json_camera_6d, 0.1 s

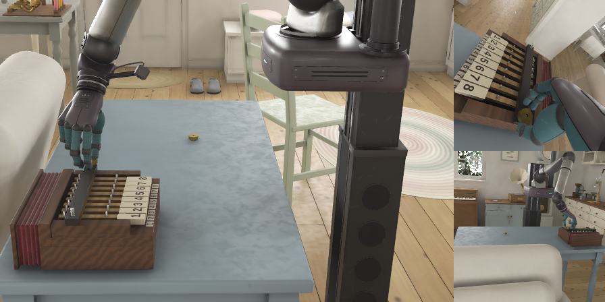R -282 16 1396, -4 93 36, -21 35 -91, 32, tips 16 22 124, 24 70 125, 6 69 125, -10 41 66, -22 39 59. Base. Camera 1431, 2 -93 -36
{"arm": {"position": [-0.282, 0.016, 1.396], "rotation": [0.976, 0.111, -0.186, -0.214, 0.349, -0.912], "gripper": 0.032, "thumb": [0.016, 0.022, 0.124], "index": [0.024, 0.070, 0.125], "middle": [0.006, 0.069, 0.125], "ring": [-0.010, 0.041, 0.066], "little": [-0.022, 0.039, 0.059]}, "base": [0.000, 0.000, 0.000]}

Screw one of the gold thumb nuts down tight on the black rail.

{"arm": {"position": [-0.281, 0.015, 1.400], "rotation": [0.889, -0.147, 0.433, 0.456, 0.338, -0.823], "gripper": 0.031, "thumb": [0.014, 0.024, 0.124], "index": [0.024, 0.070, 0.125], "middle": [0.006, 0.069, 0.125], "ring": [-0.010, 0.041, 0.066], "little": [-0.021, 0.039, 0.059]}, "base": [0.000, 0.000, 0.000]}
